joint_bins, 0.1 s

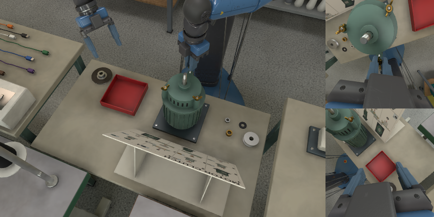R joints 45 -1 111 32 -109 -83, 394 -372 303, 33 37 -87, 75 -67 0, 80. L joints -45 11 94 0 -105 4, 382 -80 265, 0 0 -100, -65 -76 0, 12. Torso joints 844. Base. Camera 938 -45 914, -49 -13 -86, -20 98 -3

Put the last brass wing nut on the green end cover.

128 128 128 128 128 128 218 128 128 127 128 129 128 0 128 128 128 128
